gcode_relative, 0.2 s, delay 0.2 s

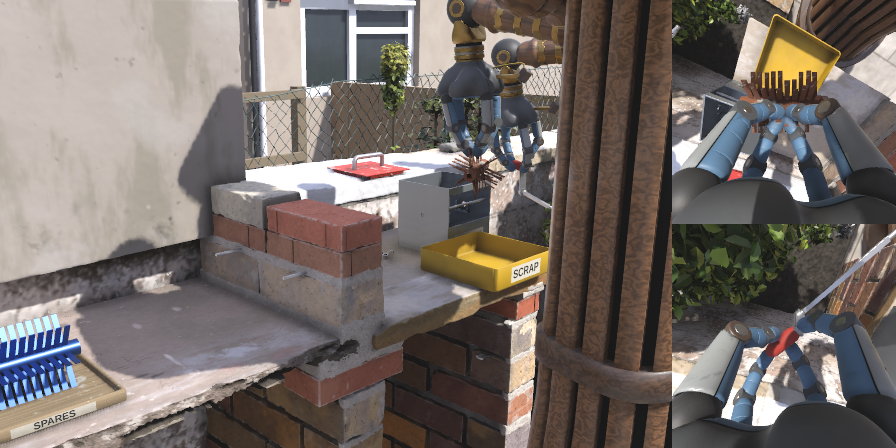R 681 -480 158, -4 -16 -99, 36 92 -16, 16, tips 0 -20 178, 39 0 178, 0 16 179, -37 0 178. L 451 -128 257, -5 -6 -100, -99 14 4, 6, tips 0 16 177, 14 2 177, 3 -10 178, -7 1 179. Base. Camera -693 858 488, 84 -48 -25, -50 -87 -1

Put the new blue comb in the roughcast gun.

T1 G91 G1 X0.0 Y0.0 Z0.0 A0.0 B0.0 C0.0 S1.7
T2 G91 G1 X-13.3 Y4.4 Z-29.5 A-4.3 B5.4 C3.9 S0.0
